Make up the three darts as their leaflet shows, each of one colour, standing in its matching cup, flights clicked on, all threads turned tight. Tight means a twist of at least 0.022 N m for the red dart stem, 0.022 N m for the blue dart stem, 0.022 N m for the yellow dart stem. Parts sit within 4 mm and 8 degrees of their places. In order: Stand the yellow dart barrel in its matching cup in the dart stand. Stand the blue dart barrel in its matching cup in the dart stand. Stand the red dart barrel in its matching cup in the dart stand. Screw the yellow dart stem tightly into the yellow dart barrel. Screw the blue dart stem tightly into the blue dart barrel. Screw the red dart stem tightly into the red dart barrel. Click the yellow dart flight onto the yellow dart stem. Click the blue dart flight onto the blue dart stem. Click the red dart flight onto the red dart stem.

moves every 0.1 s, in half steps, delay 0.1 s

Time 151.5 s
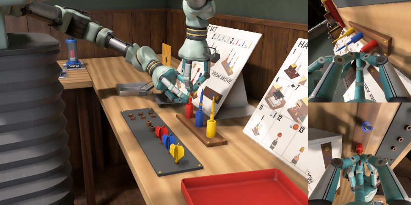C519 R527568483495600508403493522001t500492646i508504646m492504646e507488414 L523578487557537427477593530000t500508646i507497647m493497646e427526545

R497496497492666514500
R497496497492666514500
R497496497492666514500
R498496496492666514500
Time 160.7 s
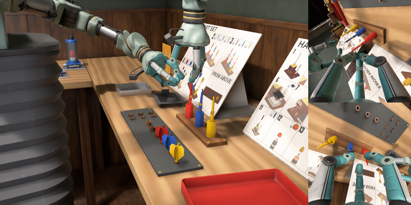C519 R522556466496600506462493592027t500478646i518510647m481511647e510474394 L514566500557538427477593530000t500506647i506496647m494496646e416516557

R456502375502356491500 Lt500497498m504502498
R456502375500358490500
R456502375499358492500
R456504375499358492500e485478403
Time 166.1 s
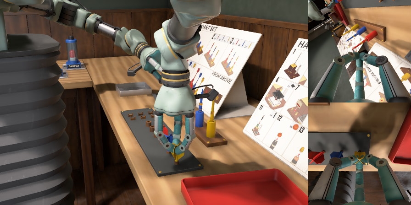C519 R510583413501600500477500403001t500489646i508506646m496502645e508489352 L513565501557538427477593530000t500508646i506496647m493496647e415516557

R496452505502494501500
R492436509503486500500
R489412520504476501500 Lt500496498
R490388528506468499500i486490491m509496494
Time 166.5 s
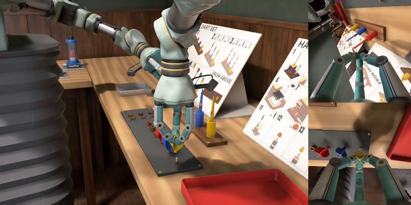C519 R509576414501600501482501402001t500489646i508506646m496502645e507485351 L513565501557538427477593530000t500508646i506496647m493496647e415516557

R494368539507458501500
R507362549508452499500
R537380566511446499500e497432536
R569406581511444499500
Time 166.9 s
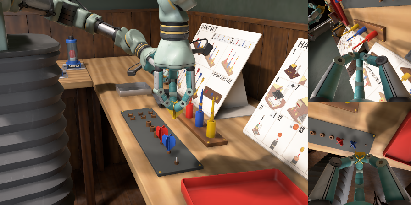C519 R509557420500600505504505400000t500489646i508506646m496502645e505475351 L513565501557538427477593530000t500508646i506496647m493496647e415516557

R597442590510444498500
R614470594510448498500 Li495503497
R616492588511452496500
R608502579509456495500i487489491m509497495
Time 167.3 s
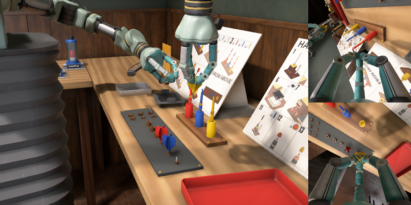C519 R524548434498599510532510406000t500489646i508506646m496502645e507469361 L513565501557538427477593530000t500508646i506496647m493496647e415515557

R581514559509464495500 Lt500496499
R551524541507472495500
R525524523505482497500
hold
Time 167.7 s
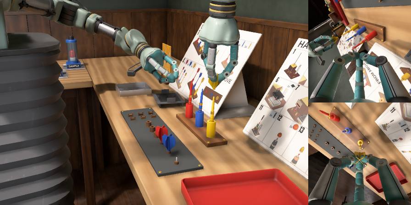C519 R537551444497599514550513414000t500489646i508506646m496502645e510473372 L513565501557538427477593530000t500507647i507496647m493496647e415515557

hold
hold
hold
R492504494503494493500
R488512493506490489500
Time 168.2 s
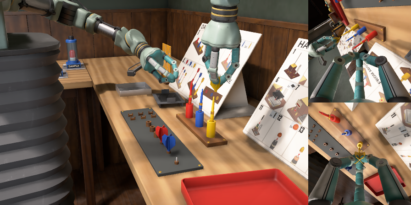C519 R538552445498599515553514416000t500489646i508506646m496502645e511475374 L513565501557538427477593530000t500507647i507496647m493496647e415515557

R486518492506488489500
R489520494i486489490m508498496
R494520498503496497500
R497522500
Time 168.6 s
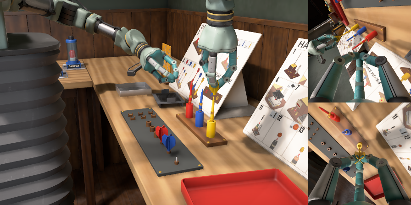C519 R537554445502598518557514419000t500489646i508506646m496502645e510476371 L513565501557538427477593530000t500507647i507496647m493496647e415515557

R499522502
R497522500
hold
Li495502497
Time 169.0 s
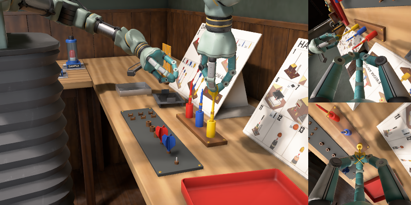C519 R537557445502598519558514420000t500490646i507506646m496502645e511478371 L513565501557538427477593530000t500507647i507496647m493496647e415515557

R498512499
hold
hold
hold
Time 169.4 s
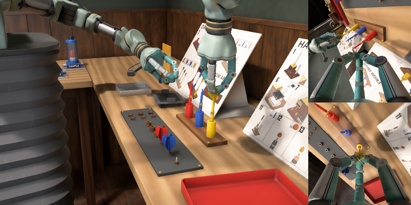C519 R537558445502598519558514420000t500490646i507506646m496502645e511479371 L513565501557538427477593530000t500507647i507496647m493496647e415515557

R497498497
R496490499497500500500
R496488502493500499500
R495488509488500498500
R496488512487500497500
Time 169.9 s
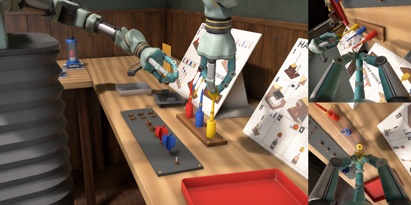C519 R536558445502599517558512419000t500490646i507506646m496502645e511478371 L513565501557538427477593530000t500507647i507496647m493496647e415515557

R496492515487500497500
R496498512488500498500
R497504507t500508496i489491493m506499497
Rt500503499i496497498m502500499
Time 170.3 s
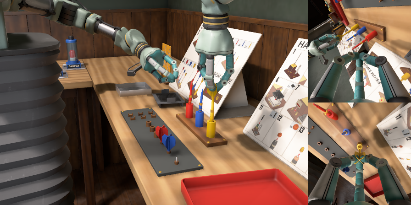C519 R536557447503599510558506419000t500490646i508506646m496502645e511476377 L513565501557538427477593530000t500507647i507496647m493496647e415515557

Rt500499500i501500500m499500500
Rt500498500i502501500m498501500
Rt500497500i503501500m497502500
Rt500496500i503502500m496503500 Li494503497
Rt500489500i509504500m489507501
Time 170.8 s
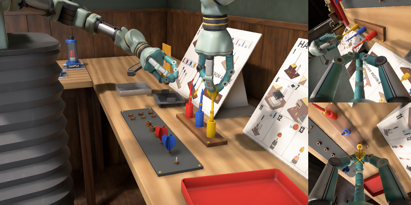C519 R536558447503600509558505419005t500487646i510507647m494503645e511476379 L513565501557538427477593530000t500507647i507496647m493496647e415515557

Rt500492500m489506501
Rt500496500i506502500
hold
Rm498501501
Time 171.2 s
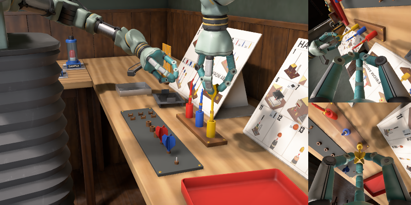C519 R536558447503600509558505419025t500478646i518511647m484509646e511476379 L513565501557538427477593530000t500507647i507496647m493496647e415515557

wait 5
R498498496
hold
hold
hold
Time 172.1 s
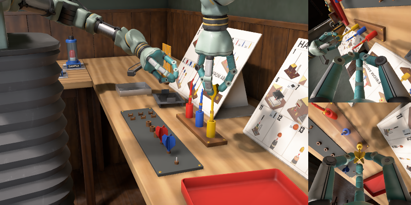C519 R536558447503600509558505419026t500479646i518511647m481510647e511476379 L513565501557538427477593530000t500507647i507496647m493496647e415515557

hold
R495474496
R488452490500504500500
R461446472499516502500
R429460451497534503500
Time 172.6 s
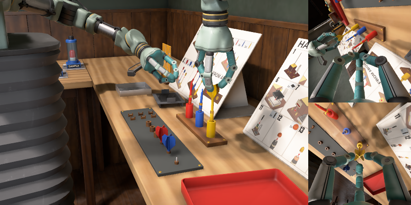C519 R535554446503600509557505418026t500479646i518511647m482510647e511474378 L513565501557538427477593530000t500507647i507496647m493496647e415515557

R395480429496550505500
R375500416495564506500e483480425
R370530413494576508500
R377560420494584508500
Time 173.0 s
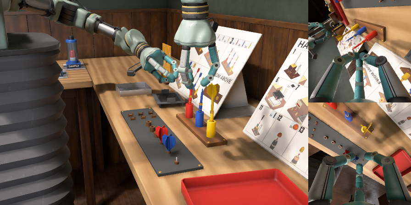C519 R520551436503600506534505406026t500479646i518511647m482510647e508469368 L513565501557538427477593530000t500507647i507496647m493496647e415515557

R407590441492582507500
R440608462492574507500
R469602481493558505500
R486584492497542503500
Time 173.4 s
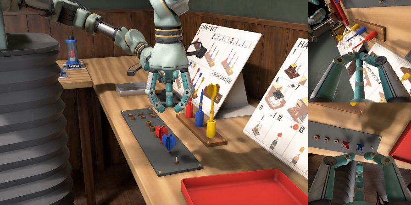C519 R506567426501600501488501401026t500479646i518511647m482510647e509478362 L513565501557538427477593530000t500507647i507496647m493496647e415515557

R494550498499526502500
R496524499
hold
hold
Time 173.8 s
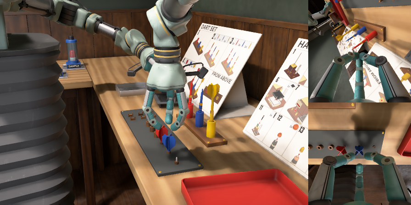C519 R506574426500600500477500403026t500479646i518511647m482510647e510483363 L513565501557538427477593530000t500507647i507496647m493496647e415515557

hold
hold
R500514500
R499528502500498500500
R499540502
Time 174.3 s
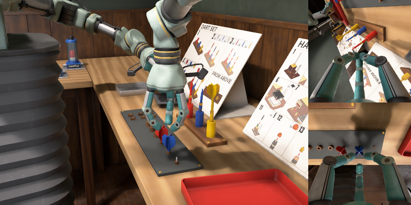C519 R506575426500600500477500403026t500479646i518511647m482510647e510483363 L513565501557538427477593530000t500507647i507496647m493496647e415515557

R499542502
R498538499
R498530499
R498520499
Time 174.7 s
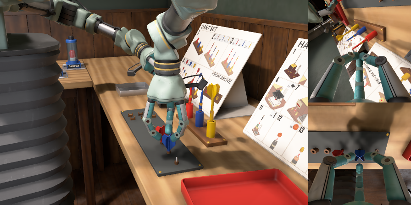C519 R506581426500600500478500403026t500479646i518511647m482510647e511487365 L513565501557538427477593530000t500507647i507496647m493496647e415515557

hold
hold
Rt500503501i496498500m504498500
Rt500504501i496497500m505497500
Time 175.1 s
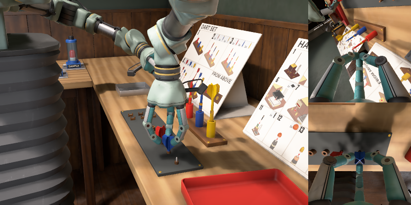C519 R506584426500600500478500403026t500479646i518511647m482510647e511489365 L513565501557538427477593530000t500507647i507496647m493496647e415515557

Rt500505500i496497500m505497500
Rt500506500i495497500m505497500
Rt500506500i495497500m505497500
Rt500505500i495497500m505497500
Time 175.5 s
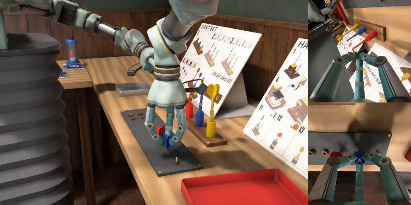C519 R506584426500600500478500403013t500485647i513508647m487507647e511489365 L513565501557538427477593530000t500507647i507496647m493496647e415515557

Rt500506500i495497500m506497500
Rt500502499i499499499m506497499
Rt500502499i498498499m504498499
Rt500505497i493494495m505497496
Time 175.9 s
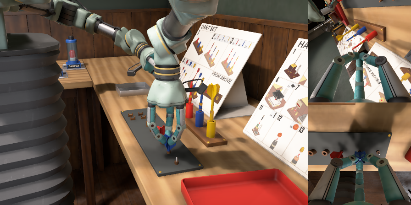C519 R506584426500600500478500403005t500489647i511507647m494503647e511489365 L513565501557538427477593530000t500507647i507496647m493496647e415515557

Rt500510496i487492493m509495494
Rt500513494i485490491m511494492
Rt500512494
Rt500509495i489491493m508495495
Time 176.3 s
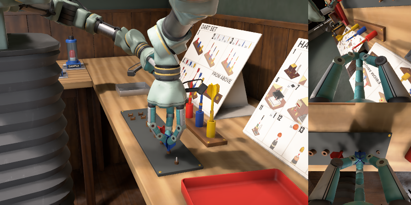C519 R506584426500600500478500403001t500490647i508507647m496503645e511489365 L513565501557538427477593530000t500507647i507496647m493496647e415515557

Rt500508496i491492494m505496496
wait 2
R498484499
R498470499
R498448499501494498500
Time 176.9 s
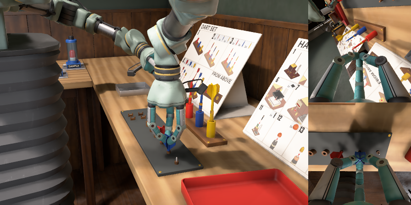C519 R506583426500600500478500403001t500490647i509507647m496503645e511489365 L513565501557538427477593530000t500507647i507496647m493496647e415515557

R496428499503486500500
R497398500506474499500
R499374502507466501500e480418474
R510358516508456499500
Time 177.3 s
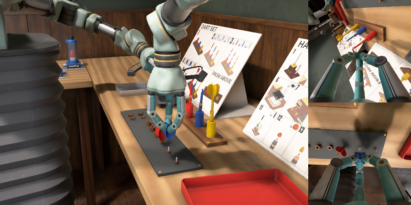C519 R506574426500600501483501401001t500490647i509507647m496502645e510483363 L513565501557538427477593530000t500507647i507496647m493496647e415515557

R525358533508448499500i492491494m505497497
R550386568508444499500
R572422599508444499500t500509495i490490493m507496496
R589458620510448498500
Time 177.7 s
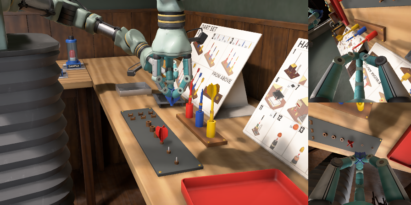C519 R509553431500600506509506401001t500490647i509507647m496503645e507470361 L513565501557538427477593530000t500507647i507496647m493496647e415515557

R595482630510450498500
R594494626511454496500t500510495
R584502616511456496500t500511494i488489492m508495495
R564514590509464495500i488488491
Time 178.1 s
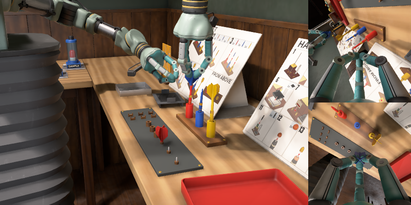C519 R524548450498599510536510407001t500490647i509506647m496502645e509470378 L513565501557538427477593530000t500507647i507496647m493496647e415515557

R542526559507470495500t500512494
R522524530
R508516512t500510495i490490493m506496496
Rt500508496i492491495m504498498
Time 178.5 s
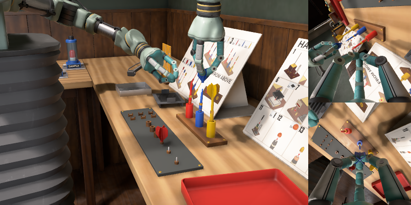C519 R532552463498599514552513416000t500490647i509506646m496502645e510475390 L513565501557538427477593530000t500507647i507496647m493496647e415515557

hold
R498498499501500498500i492490494
hold
hold
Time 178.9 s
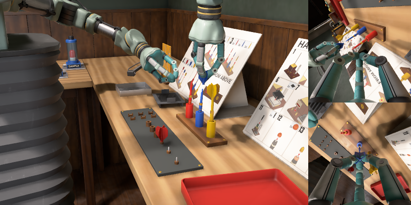C519 R533552463498599514553513416001t500490647i509506647m496503645e511476390 L513565501557538427477593530000t500507647i507496647m493496647e415515557

R495506496501498498500
R493514497501496496500
R493520497
R494520498
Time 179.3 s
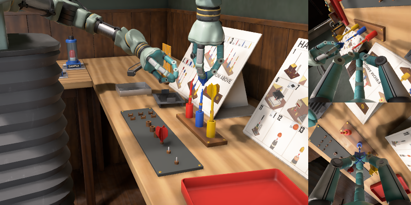C519 R532554463499599515554513417001t500490647i509506647m496503645e511476389 L513565501557538427477593530000t500507647i507496647m493496647e415515557

R496520499
R497520500
R497520500
R497520500t500510495i490489493m505496497
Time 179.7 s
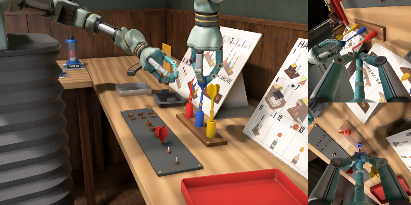C519 R532557463500599515554512417001t500490647i509506647m496503645e511478389 L513565501557538427477593530000t500507647i507496647m493496647e415515557

R498518499t500511494i489489492m507496496
Rt500512493i488488491m508495495
hold
hold
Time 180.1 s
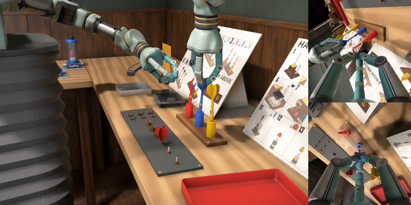C519 R532558463500599515554513417000t500491646i508506646m496502645e511479390 L513565501557538427477593530000t500507647i507496647m493496647e415515557

R497504497
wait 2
R497496497
R496490499497500500500
R493486502494500498500
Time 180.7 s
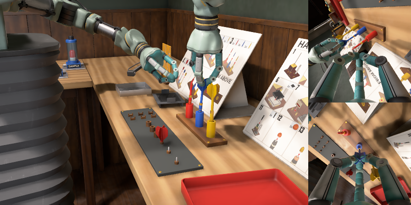C519 R532558463500599515554512417000t500490646i508506646m496502645e511479390 L513565501557538427477593530000t500507647i507496647m493496647e415515557

R492486507489500494500
R490488510486500492500
R490492512486500492500
R492498509491500492500
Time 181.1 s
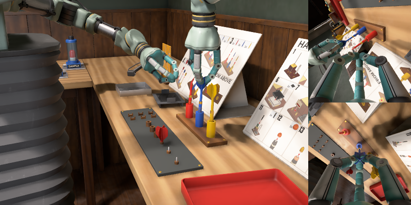C519 R531557464503599510555506417000t500490646i508506646m496502645e510477393 L513565501557538427477593530000t500507647i507496647m493496647e415515557

R495504506t500509495i491491494m505497497
R497506500t500503499i497497498m502499499
Rt500499500i501500500m499500500
R497500497t500498500i502501500m498501500
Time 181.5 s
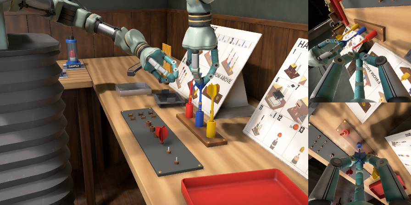C519 R531558466505600506555502416002t500489647i509506647m496502645e510476397 L513565501557538427477593530000t500507647i507496647m493496647e415515557

Rt500497500i502501500m497502500
Rt500496500i503502500m496502500
Rt500490500i509505500m488507501
Ri508504500
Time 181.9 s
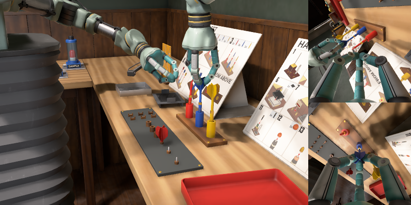C519 R530558466505600506555502416009t500485647i512508647m493504645e510476397 L513565501557538427477593530000t500507647i507496647m493496647e415515557

Rt500495500i506502500m491505501
Ri502500500
hold
hold
R497474495
